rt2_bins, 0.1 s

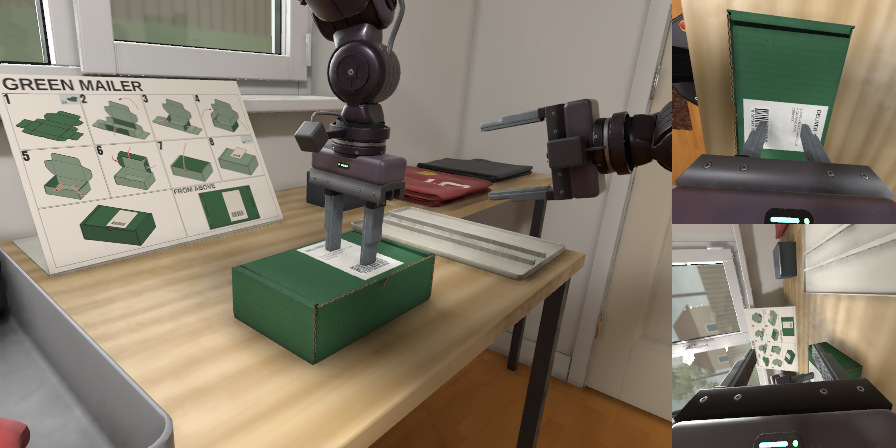R 338 -238 182, 96 6 -27, -27 0 -96, 80. L 432 -61 76, 3 0 -100, 100 1 3, 48. Base. Camera 79 354 276, 64 -70 -30, -73 -68 4

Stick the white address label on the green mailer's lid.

0 128 120 132 128 128 128 69 125 128 130 128 128 128 144 128 128 128
